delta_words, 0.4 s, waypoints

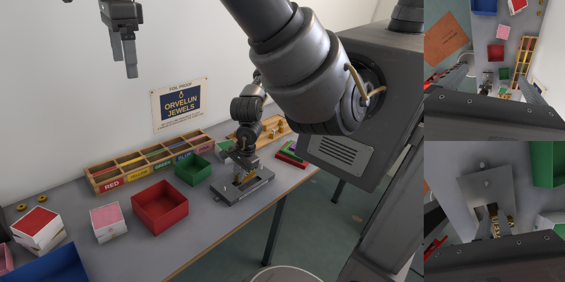R 127 641 735, -7 99 8, -65 -10 75, 17. L -177 177 552, 0 100 0, -49 0 87, 110. Base. Camera 703, 2 55 83, 100 -4 0

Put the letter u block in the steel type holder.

R down 4 near 1 close 17 L right 0 B500500500
